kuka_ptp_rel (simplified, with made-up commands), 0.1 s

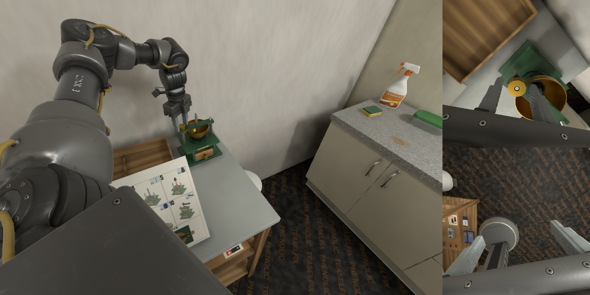R joints 129 42 -126 101 -77 26 143, 517 -366 1165, 0 0 -100, 0 -100 0, 110. L joints 113 61 -136 73 -69 17 -158, 490 618 1010, 0 0 -100, 98 20 0, 43. Torso joints 819. Base. Head 42 44. Camera 112 55 1519, 53 48 -70, 67 -74 0

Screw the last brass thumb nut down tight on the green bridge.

R: PTP_REL {A1 0.01, A2 -0.08, A3 0.03, A4 0.01, A5 -0.02, A6 0.03, A7 0.08}
L: PTP_REL {A1 1.98, A2 1.78, A3 0.06, A4 0.77, A5 -2.03, A6 -0.71, A7 1.14}
